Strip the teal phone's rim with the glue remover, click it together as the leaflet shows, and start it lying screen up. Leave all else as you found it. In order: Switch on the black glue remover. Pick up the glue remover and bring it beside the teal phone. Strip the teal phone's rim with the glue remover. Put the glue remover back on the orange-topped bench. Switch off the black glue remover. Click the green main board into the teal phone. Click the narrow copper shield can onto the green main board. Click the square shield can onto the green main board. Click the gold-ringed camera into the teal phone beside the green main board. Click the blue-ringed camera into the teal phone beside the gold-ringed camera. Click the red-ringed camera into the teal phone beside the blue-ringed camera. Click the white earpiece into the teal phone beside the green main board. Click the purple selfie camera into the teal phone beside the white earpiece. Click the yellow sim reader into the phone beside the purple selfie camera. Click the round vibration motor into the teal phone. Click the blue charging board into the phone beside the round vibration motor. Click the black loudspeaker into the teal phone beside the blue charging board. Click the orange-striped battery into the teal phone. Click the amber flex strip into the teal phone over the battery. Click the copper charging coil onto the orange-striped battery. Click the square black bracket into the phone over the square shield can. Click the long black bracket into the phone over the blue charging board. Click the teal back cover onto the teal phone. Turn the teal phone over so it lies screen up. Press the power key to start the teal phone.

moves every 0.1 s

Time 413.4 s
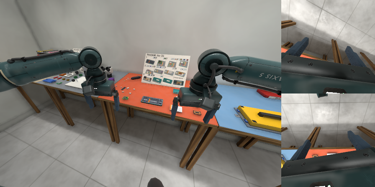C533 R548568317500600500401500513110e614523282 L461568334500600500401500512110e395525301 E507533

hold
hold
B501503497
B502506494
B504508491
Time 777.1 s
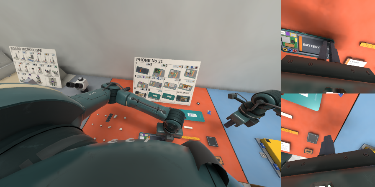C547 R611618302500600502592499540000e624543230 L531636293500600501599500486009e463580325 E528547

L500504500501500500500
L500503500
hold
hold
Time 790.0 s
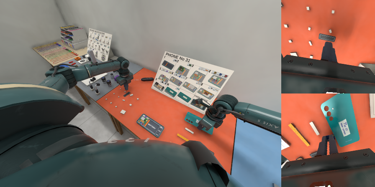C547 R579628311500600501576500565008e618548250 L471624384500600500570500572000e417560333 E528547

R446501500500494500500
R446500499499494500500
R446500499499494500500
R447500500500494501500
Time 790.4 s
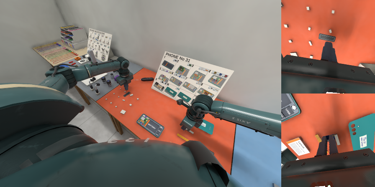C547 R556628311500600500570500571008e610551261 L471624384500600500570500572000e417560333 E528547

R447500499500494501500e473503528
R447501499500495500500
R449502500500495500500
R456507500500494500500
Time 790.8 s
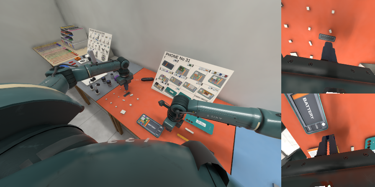C547 R535629310500600500564500576008e598553272 L471624384500600500570500572000e417560333 E528547

R465510500500494500500
R478513499500495500500
R488514500500496500500
R496509500
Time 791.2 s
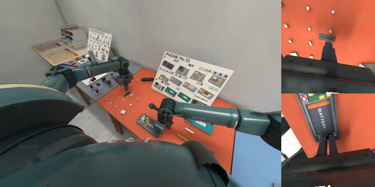C547 R526634310501600500559500581008e590557277 L471624384500600500570500572000e417560333 E528547

R499504500
hold
R500500500
hold
R499500498500501501500
R499501497
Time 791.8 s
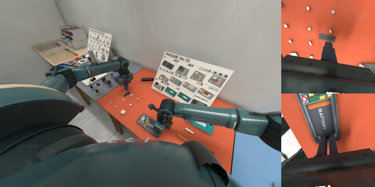C547 R526634310500600500559500580008e589557276 L471624384500600500570500572000e417560333 E528547

R499503497501502501500
R499504498
R500504499
R500503500
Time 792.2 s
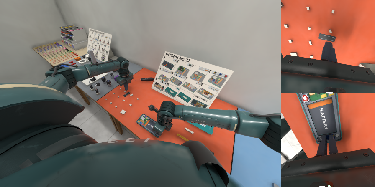C547 R526636309499600501561500579008e590558276 L471624384500600500570500572000e417560333 E528547

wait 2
R500500501
R501499501
R501500501
R500502500
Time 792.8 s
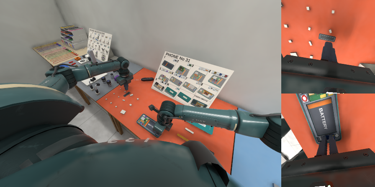C547 R526636309499600501561500579008e590558276 L471624384500600500570500572000e417560333 E528547

hold
hold
R500502500
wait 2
R500501500
R499500499
R499501499
R500502500
hold
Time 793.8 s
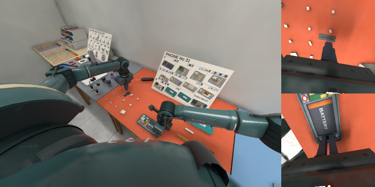C547 R526636309500600501561500579008e590558276 L471624384500600500570500572000e417560333 E528547

hold
R500500500
R500499500
hold
R500501501
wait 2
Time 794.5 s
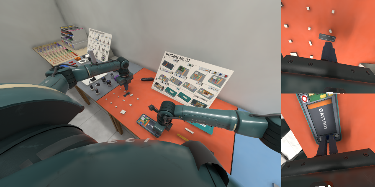C547 R526636309500600501561500579008e590559276 L471624384500600500570500572000e417560333 E528547

hold
R500501499
hold
R501501499
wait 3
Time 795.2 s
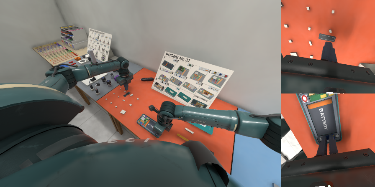C547 R526636309499600501561500579008e590559276 L471624384500600500570500572000e417560333 E528547

R500501500500500500506
hold
hold
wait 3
R500499500
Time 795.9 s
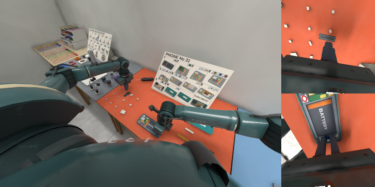C547 R526636309499600501561500579014e590559276 L471624384500600500570500572000e417560333 E528547

R500496500
R500495500
hold
hold
hold
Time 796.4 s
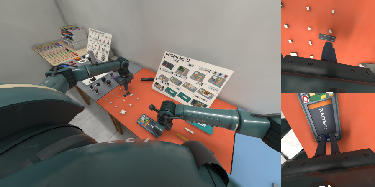C547 R526635309499600501561500579014e590558276 L471624384500600500570500572000e417560333 E528547

R500500500500500500486
hold
hold
hold
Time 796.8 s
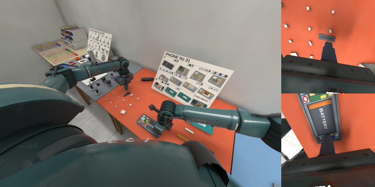C547 R526635309499600501561500579000e590558276 L471624384500600500570500572000e417560333 E528547

R500501500
R500503500
R500506499500501500500
R500507499
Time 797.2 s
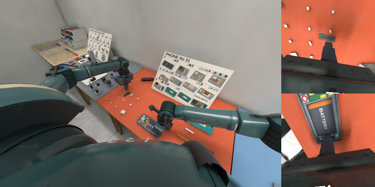C547 R526636309499600501561500579000e590559276 L471624384500600500570500572000e417560333 E528547

R500507499
R500509499
R500511499
R500513499
R500514499
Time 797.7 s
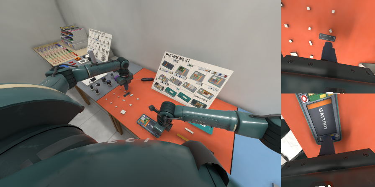C547 R526636309500600501562499579000e590559276 L471624384500600500570500572000e417560333 E528547

hold
hold
hold
R500503499499500501525
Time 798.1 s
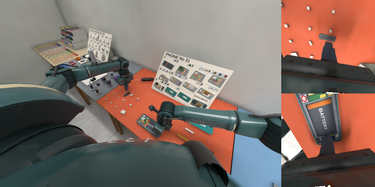C547 R526636310500600501562499579000e590559276 L471624384500600500570500572000e417560333 E528547

R501493500
R505484502
R510480503
R522484505501502501500
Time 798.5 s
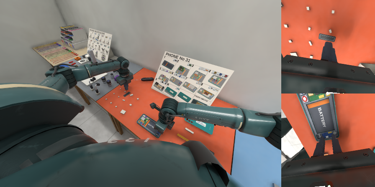C547 R528631309499600500562500579025e592556275 L471624384500600500570500572000e417560333 E528547

R535489509502506502500
R545494512503509503500
R549498513504510504500
R552500514504511504500
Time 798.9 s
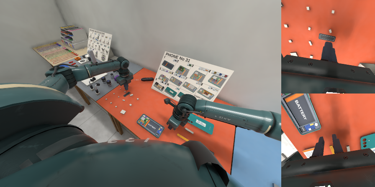C547 R545628314495600504570500572025e604553267 L471624384500600500570500572000e417560333 E528547

R552501515504512504500
R552501514504512503500
R551501514504512503500
R551500514505511503500
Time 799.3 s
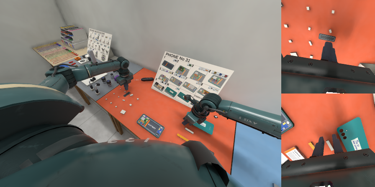C547 R566628320491599511581500559025e614553255 L471624384500600500570500572000e417560333 E528547

R553500514505512503500
R552500514505512503500
R552501515505512502500
R552501515505511502500e506498490
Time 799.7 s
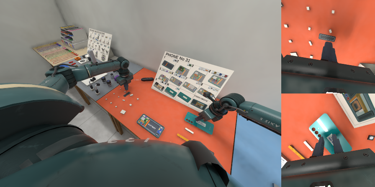C547 R588628326490597520590500544025e619553247 L471624384500600500570500572000e417560333 E528547

R552500515505511502500
R552500514505511502500
R551502513505512501500
R544506512506512501500
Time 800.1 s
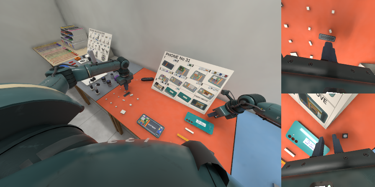C547 R610628332491595529596501529025e620553244 L471624384500600500570500572000e417560333 E528547

R535510511506511501500 L500500500
R523513507505510500500
R512513504504508500500
R505509502
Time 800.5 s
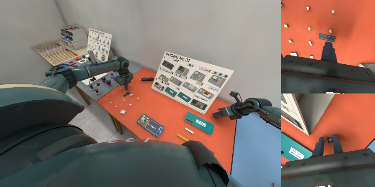C547 R621633335494593536599500515025e619557244 L471624384500600500570500572000e417560333 E528547

hold
hold
hold
hold
R500501498
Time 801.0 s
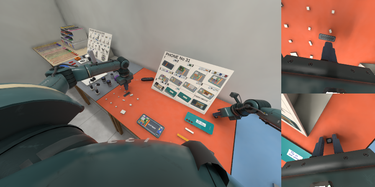C547 R621634335495593537599500514025e619557244 L471624384500600500570500572000e417560333 E528547

R500502497501500500500
R501503497501499501500
R501504499
R500504500
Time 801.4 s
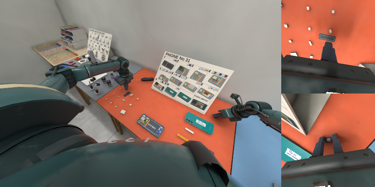C547 R622635334494592538599501515025e619558243 L471624384500600500570500572000e417560333 E528547

R499504501
hold
hold
hold
R500500499500500500497
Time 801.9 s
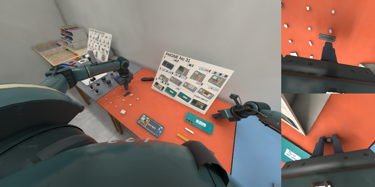C547 R622636334494592538599501515025e619558243 L471624384500600500570500572000e417560333 E528547

hold
R500500500500500500497
hold
R500500500500500500497
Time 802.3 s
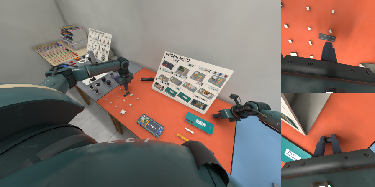C547 R622636334494592538599501515020e619558243 L471624384500600500570500572000e417560333 E528547

R500500500
R500500500500500500497
hold
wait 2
R498492499
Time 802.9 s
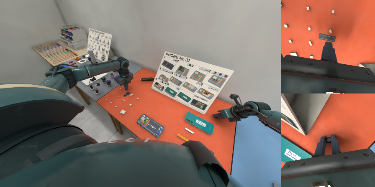C547 R622636334494592538599501515017e619558243 L471624384500600500570500572000e417560333 E528547

R494483498
R483478495501503500500
R470480492500506500500
R459486488500508500500
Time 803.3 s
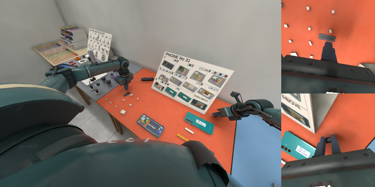C547 R615628332495592539599501511017e622554240 L471624384500600500570500572000e417560333 E528547

R454491487500510500500
R451497486499511500500
R450499486499511500500
R449500485500511501500
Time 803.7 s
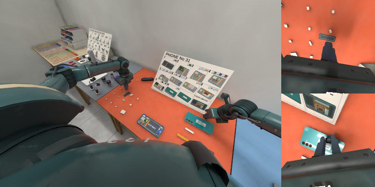C547 R595626327502592538600500496017e622553239 L471624384500600500570500572000e417560333 E528547

R450500485500511501500e494505512
R450500486500511501500 Le499496501
R450500486499511500500
R450501485499512500500
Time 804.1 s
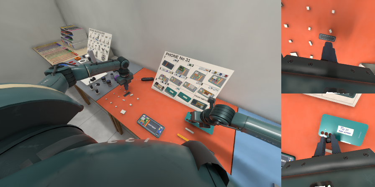C547 R574626320507592538598500481017e618556246 L471624384500600500570500572000e417558333 E528547

R451500486500512500500
R450500486500511501500
R451500486500511501500
R450500485499511500500e470515529
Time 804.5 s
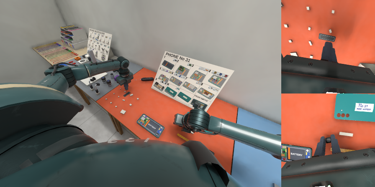C547 R553626314513592536594501465017e609563256 L471624384500600500570500572000e417558333 E528547

R451500485499511500500e466515529
R451501486500511500500e462517527
R454504486500511500500e461519523
R460507488500511500500
